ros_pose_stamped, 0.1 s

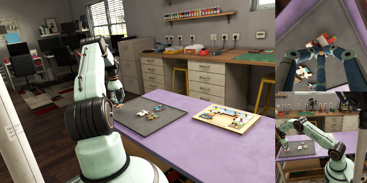R 432 -451 899, -4 2 -100, 27 -96 -3, 8, tips 0 -12 147, 11 6 147, -10 6 146. Base. Camera -530 262 1379, 69 -64 -34, -71 -69 -13
pose: {position: {x: 0.4316, y: -0.4508, z: 0.8986}, orientation: {x: -0.990, y: -0.138, z: 0.018, w: 0.012}}
gripper: {position: 0.0080}
thumb: {thumb_x: 0.0000, thumb_y: -0.0121, thumb_z: 0.1465}
index: {index_x: 0.0108, index_y: 0.0063, index_z: 0.1467}
middle: {middle_x: -0.0098, middle_y: 0.0058, middle_z: 0.1463}
base: {forward: 0.0000, left: 0.0000, turn_left: 0.000}

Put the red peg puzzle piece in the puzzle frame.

pose: {position: {x: 0.3768, y: -0.4736, z: 0.9026}, orientation: {x: -0.977, y: -0.211, z: 0.019, w: 0.010}}
gripper: {position: 0.0000}
thumb: {thumb_x: 0.0000, thumb_y: -0.0083, thumb_z: 0.1449}
index: {index_x: 0.0055, index_y: 0.0034, index_z: 0.1441}
middle: {middle_x: -0.0066, middle_y: 0.0036, middle_z: 0.1441}
base: {forward: -0.0001, left: 0.0000, turn_left: 0.000}
